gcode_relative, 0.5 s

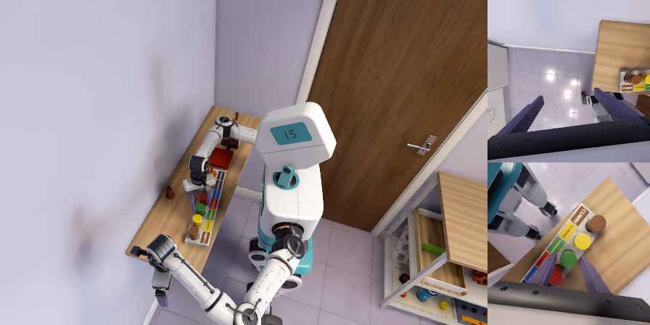R 401 -34 94, -5 11 -99, 90 43 0, 59. L 441 370 234, 0 0 -100, 0 -100 0, 128. Base. Camera 258 752 1335, -2 -65 -76, -99 -7 9

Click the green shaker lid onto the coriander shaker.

T1 G91 G1 X-2.1 Y5.3 Z4.4 A0.0 B0.0 C0.0 S19.9
